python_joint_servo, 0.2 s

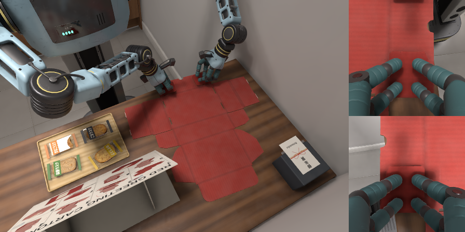R joints 77 -13 -113 99 55 -54 138, 235 212 29, 8 41 -91, 98 -21 0, 11, tips 19 -14 131, 19 14 131, -19 13 131, -19 -14 131. L joints 94 105 -126 116 102 -64 -9, 270 374 30, -9 -41 -91, -98 21 0, 12, tips 19 14 131, 19 -14 131, -19 -14 131, -19 14 131. Torso joints 690. Base. Camera 732 -71 774, -42 28 -87, 52 86 3
right.servo_j([1.351, -0.234, -1.978, 1.722, 0.963, -0.946, 2.403])
right.gripper.move(0.011)
right.move_thumb(0.019, -0.014, 0.131)
right.move_index(0.019, 0.014, 0.131)
right.move_middle(-0.019, 0.013, 0.131)
right.move_ring(-0.019, -0.014, 0.131)
left.servo_j([1.646, 1.830, -2.192, 2.022, 1.776, -1.114, -0.165])
left.gripper.move(0.012)
left.move_thumb(0.019, 0.014, 0.131)
left.move_index(0.019, -0.014, 0.131)
left.move_middle(-0.019, -0.014, 0.131)
left.move_ring(-0.019, 0.014, 0.131)
torso.move(0.690)
base.move(0.000, 0.000, 0.000)

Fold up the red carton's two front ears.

right.servo_j([1.342, -0.239, -1.981, 1.710, 0.956, -0.941, 2.401])
right.gripper.move(0.012)
right.move_index(0.019, 0.015, 0.131)
right.move_middle(-0.019, 0.014, 0.132)
left.servo_j([1.643, 1.822, -2.201, 2.019, 1.778, -1.102, -0.166])
